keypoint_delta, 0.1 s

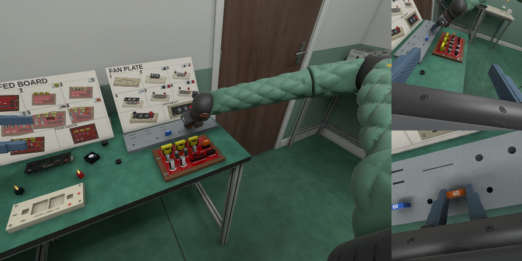R -25 500 725, -27 79 55, 90 0 45, 28. L -399 266 354, 84 27 48, 51 -4 -86, 110. Base. Camera 545, 0 59 80, 100 0 0

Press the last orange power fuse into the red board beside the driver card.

R503477495508499504490499496 L500500500
